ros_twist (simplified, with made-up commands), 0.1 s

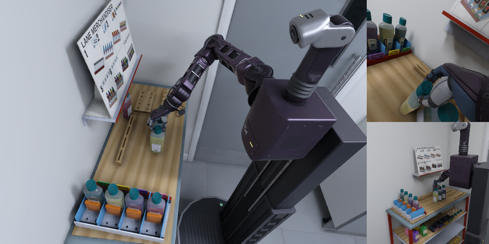R 404 -233 174, -1 21 -98, 100 4 0, 28, tips 13 17 105, 20 57 105, 5 58 106, -8 33 50, -18 33 45. Base. Camera 447 432 954, -15 -66 -73, -99 10 12

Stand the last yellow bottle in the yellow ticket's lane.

twist: {linear: {x: 0.004, y: 0.001, z: 0.021}, angular: {x: 0.00, y: 0.00, z: 0.00}}
gripper: {position: 0.013}
thumb: {thumb_x: 0.000, thumb_y: 0.000, thumb_z: 0.000}
index: {index_x: 0.000, index_y: 0.000, index_z: 0.000}
middle: {middle_x: 0.000, middle_y: 0.000, middle_z: 0.000}
ring: {ring_x: 0.000, ring_y: 0.004, ring_z: -0.010}
little: {little_x: 0.000, little_y: 0.000, little_z: 0.000}
cmd_vel: {linear: {x: 0.000, y: 0.000}, angular: {z: 0.00}}
